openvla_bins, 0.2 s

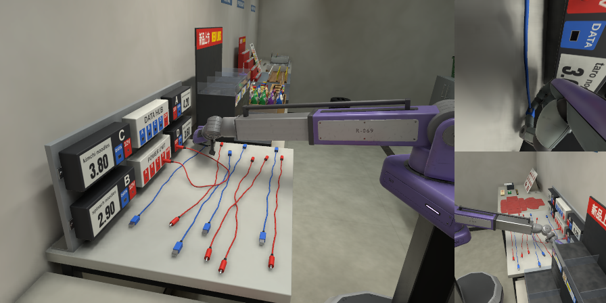R -87 -30 1354, 31 28 91, -93 -9 35, 0, tips 18 35 104, 19 60 104, 7 32 71, -8 28 65, -17 31 57. Base. Camera 1354, 2 -92 -39

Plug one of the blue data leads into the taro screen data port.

128 123 126 128 124 126 0 128 130 127 128 127 127 128 128 128 128 128 128 128 128 128 128 128 128
